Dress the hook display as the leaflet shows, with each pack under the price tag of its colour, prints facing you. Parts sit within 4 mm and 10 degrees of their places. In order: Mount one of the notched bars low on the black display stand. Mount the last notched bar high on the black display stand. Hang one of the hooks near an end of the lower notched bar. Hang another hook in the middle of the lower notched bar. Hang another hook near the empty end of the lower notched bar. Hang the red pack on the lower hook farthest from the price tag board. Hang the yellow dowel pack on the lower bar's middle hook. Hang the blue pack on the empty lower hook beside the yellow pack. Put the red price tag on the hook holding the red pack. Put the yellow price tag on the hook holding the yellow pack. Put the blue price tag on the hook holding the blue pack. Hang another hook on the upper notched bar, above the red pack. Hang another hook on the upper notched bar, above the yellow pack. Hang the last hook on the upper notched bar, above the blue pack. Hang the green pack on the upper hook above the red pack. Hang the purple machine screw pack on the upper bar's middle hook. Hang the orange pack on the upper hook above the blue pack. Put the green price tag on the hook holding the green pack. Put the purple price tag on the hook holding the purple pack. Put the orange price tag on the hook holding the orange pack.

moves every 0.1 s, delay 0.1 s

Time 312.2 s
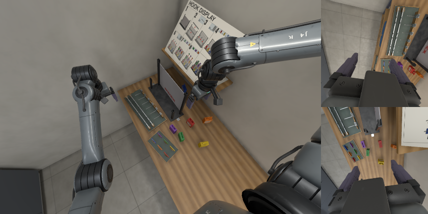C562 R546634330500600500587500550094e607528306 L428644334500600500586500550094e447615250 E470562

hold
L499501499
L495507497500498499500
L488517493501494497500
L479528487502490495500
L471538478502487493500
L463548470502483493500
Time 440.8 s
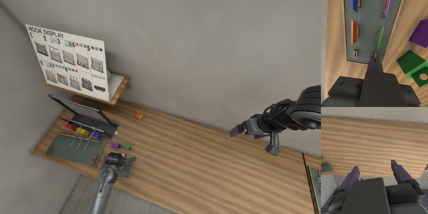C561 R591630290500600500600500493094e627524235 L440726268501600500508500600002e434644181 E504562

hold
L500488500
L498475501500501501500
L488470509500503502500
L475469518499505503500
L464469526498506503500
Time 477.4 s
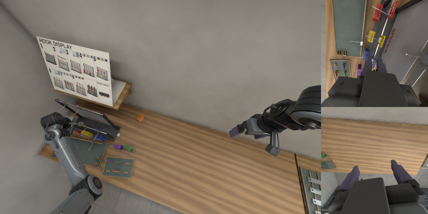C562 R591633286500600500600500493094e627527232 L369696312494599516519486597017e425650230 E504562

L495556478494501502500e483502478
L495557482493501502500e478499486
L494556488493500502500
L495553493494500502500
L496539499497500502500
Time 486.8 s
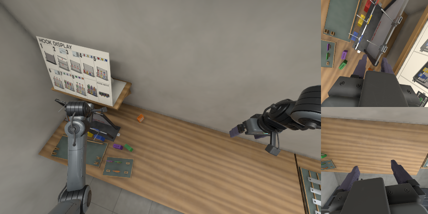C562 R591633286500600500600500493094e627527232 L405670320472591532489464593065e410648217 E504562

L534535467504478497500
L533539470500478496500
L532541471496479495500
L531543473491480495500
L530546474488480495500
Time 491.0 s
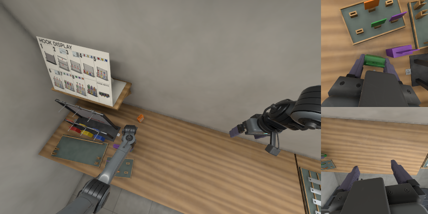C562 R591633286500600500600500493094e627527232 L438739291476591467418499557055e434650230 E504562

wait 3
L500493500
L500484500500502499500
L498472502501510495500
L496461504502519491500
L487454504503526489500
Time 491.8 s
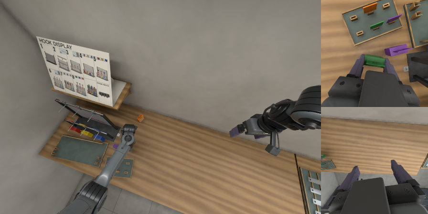C562 R591633286500600500600500493094e627527232 L438730292478593471424503565055e428651224 E504562

L477452505505531488500e483502466
L466456507506534489500e491502466
L459461508507535491500e501501470
L454466509508536492500
L452471509508536494500
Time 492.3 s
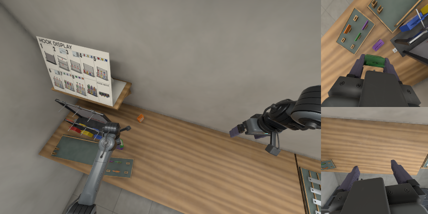C562 R591633286500600500600500493094e627527232 L422706296486599493477504597055e426652208 E504562

L449476510508535496500
L447478511508535498500
L447481513508536499500
L447484514508536501500
L446487516508536502500
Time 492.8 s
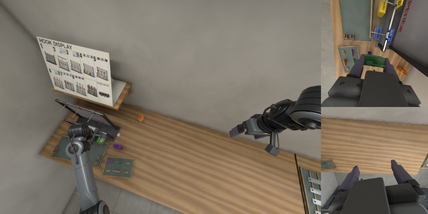C562 R591633286500600500600500493094e627527232 L394694301495599515543489590055e440653218 E504562

L446488517507536503500
L446489519507536504500
L446490521508536506500
L447492523508536507500
L448494524508535507500
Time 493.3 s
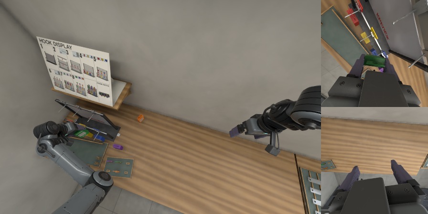C562 R591633286500600500600500493094e627527232 L364689311504595530590484540055e429645244 E504562

L449495527507534508500
L451496531507533508500
L457497534507529507500
L464497535506524507500
L476500527503515505500
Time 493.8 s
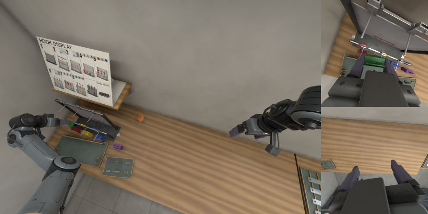C562 R591633286500600500600500493094e627527232 L339687328512592538598495480055e394628253 E504562

L486501519502508503500
L494501511
L497500505
hold
hold
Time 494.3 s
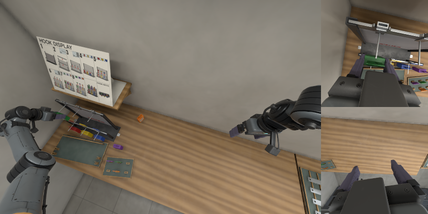C562 R591633286500600500600500493094e627527232 L333687335513591539595499468055e387621255 E504562

hold
hold
hold
L502501505
L503501511499500501500
L503501514
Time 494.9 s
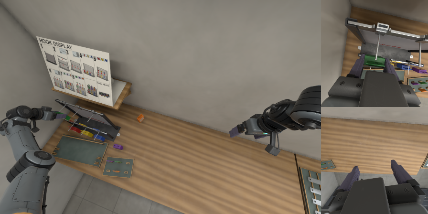C562 R591633286500600500600500493094e627527232 L334687338513592538595500469055e387619256 E504562

L504501514499501500500
L505502515
L505502516
L504504512
L502505506
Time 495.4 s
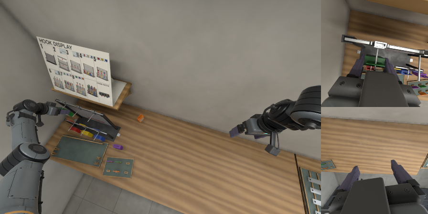C562 R591633286500600500600500493094e627527232 L337689346513592537595499468055e385612261 E504562

L501504502
hold
L500500500
hold
L500500500500500500517
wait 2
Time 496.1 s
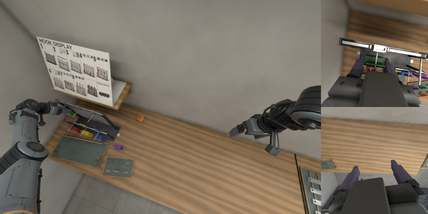C562 R591633286500600500600500493094e627527232 L337689346513592537595500468059e385611262 E504562

hold
hold
hold
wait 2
L498489496
L497479489499498500500
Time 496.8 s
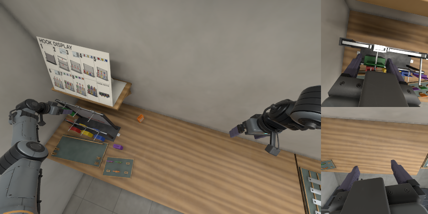C562 R591633286500600500600500493094e627527232 L336686345513592537595500468072e385613261 E504562

L495482475497491498500
L496493464494482496500
L505504458491474494500
L516510458490468494500
L526515461490465495500
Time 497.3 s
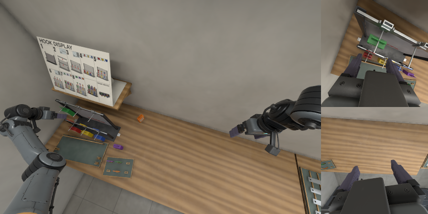C562 R591633286500600500600500493094e627527232 L339685325505596529599491512072e398631252 E504562

L532518465490464496500
L537519468491464496500
L541519470492464497500
L545520473492464498500
L547520475493464498500
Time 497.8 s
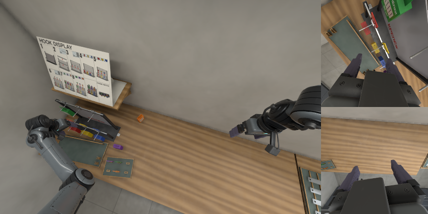C562 R591633286500600500600500493094e627527232 L361695308496599513568493573072e420647236 E504562

L547519476494464499500
L549519477494465500500
L550519479494465500500
L550518481494465501500
L550518482494465502500
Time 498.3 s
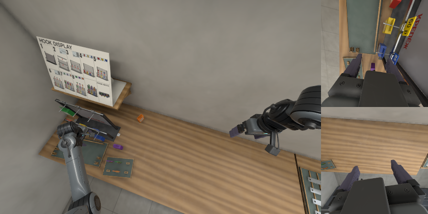C562 R591633286500600500600500493094e627527232 L385705298491600499514502599072e426652215 E504562

L550518483494464502500
L549517486494464503500
L547516488494464504500
L542516490493464504500
L536516494493465505500
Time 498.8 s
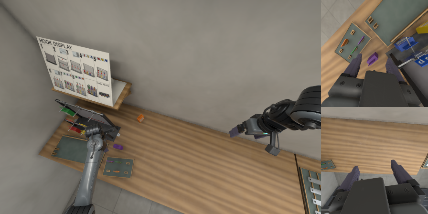C562 R591633286500600500600500493094e627527232 L411714290491598481448512584072e422652212 E504562

L528515499493465507500
L519515502493465509500
L508515505494467511500
L500513507495471511500
L496510507496479509500
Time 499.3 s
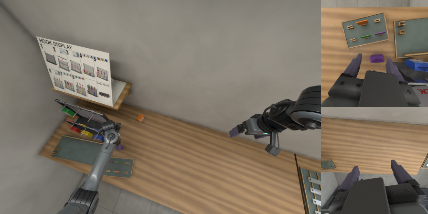C562 R591633286500600500600500493094e627527232 L419722291491593464407505536072e424651226 E504562

L496506505498487506500
L497503503499493503500
L498502501500497501500
hold
hold
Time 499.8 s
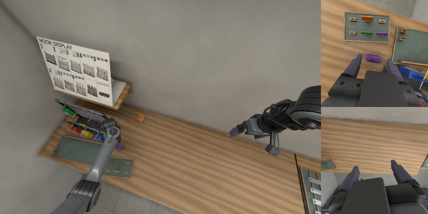C562 R591633286500600500600500493094e627527232 L418724292491592461403500522072e425650231 E504562

hold
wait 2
L501508501
L501517502499500500500
L501523501
L500524501
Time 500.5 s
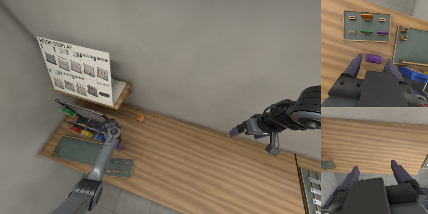C562 R591633286500600500600500493094e627527232 L418729293491591460403501523072e428649234 E504562

L500523500
L500520500e507499506
L500511500
hold
L500500501
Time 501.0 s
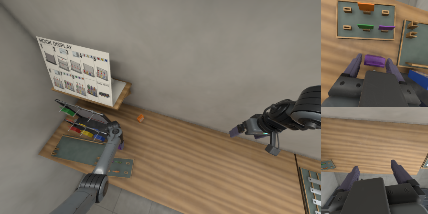C562 R591633286500600500600500493094e627527232 L418739293491591460403500523072e432648237 E504562

L500500500500500500497
hold
hold
hold
L500500500500500500497
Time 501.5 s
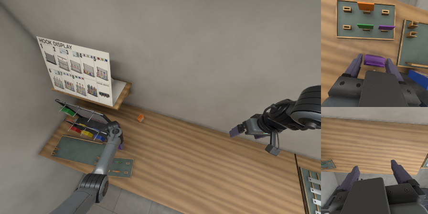C562 R591633286500600500600500493094e627527232 L418739293491591460403500523069e432648237 E504562

hold
L500500500500500500497
hold
L500500500500500500497
hold
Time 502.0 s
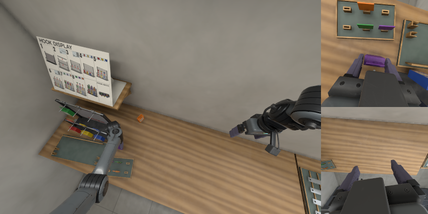C562 R591633286500600500600500493094e627527232 L418739293491591460403500523060e432648237 E504562

L500500500500500500497
hold
L500500500500500500497
hold
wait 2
L500494500500500500497
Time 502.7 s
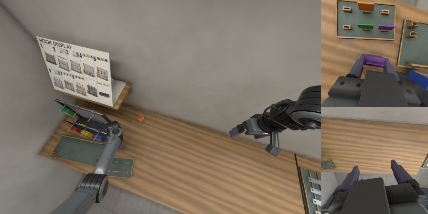C562 R591633286500600500600500493094e627527232 L418739293491591460403500523056e432648237 E504562

L500486499501502499500
L496477498503512495500
L492471497505523491500
L485465497507531490500
L479461498508535491500
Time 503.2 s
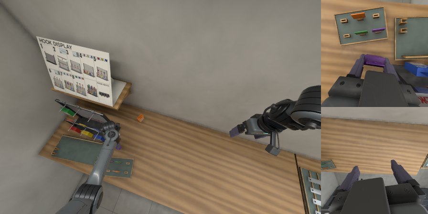C562 R591633286500600500600500493094e627527232 L415725292491595470415508551055e425651223 E504562

L473460500508537493500
L469460503508537495500
L465462506508537497500
L464465507508538498500
L465468509507538499500
